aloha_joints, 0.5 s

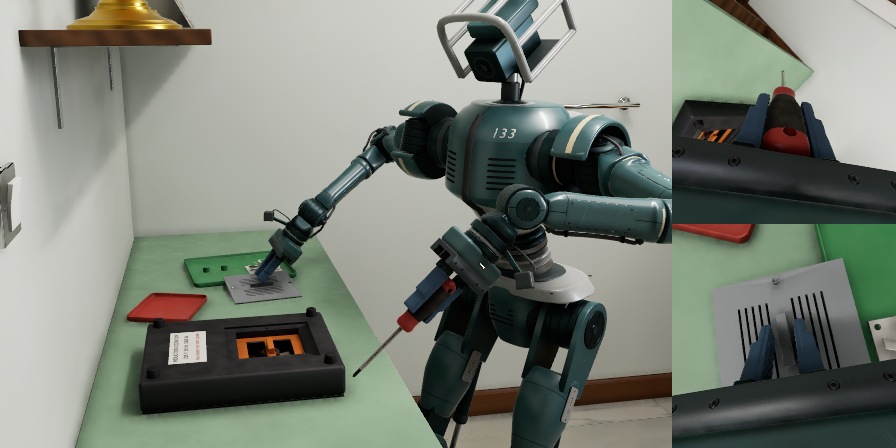R joints 105 124 -140 115 -157 31 51, 276 -574 43, 57 -32 -76, -38 -92 11, 22. L joints 72 66 -68 105 -102 52 126, 565 265 261, 61 -36 -70, 77 7 63, 31. Torso joints 415. Base. Camera 1336 992 659, -62 -74 -25, -77 64 -1
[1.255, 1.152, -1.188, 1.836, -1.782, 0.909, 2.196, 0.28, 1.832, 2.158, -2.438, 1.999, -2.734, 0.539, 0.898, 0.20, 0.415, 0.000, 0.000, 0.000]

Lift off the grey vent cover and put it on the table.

[1.255, 1.153, -1.187, 1.837, -1.782, 0.908, 2.196, 0.00, 1.559, 2.206, -2.045, 2.157, -2.455, 0.600, 0.746, 0.33, 0.415, 0.000, 0.000, 0.000]
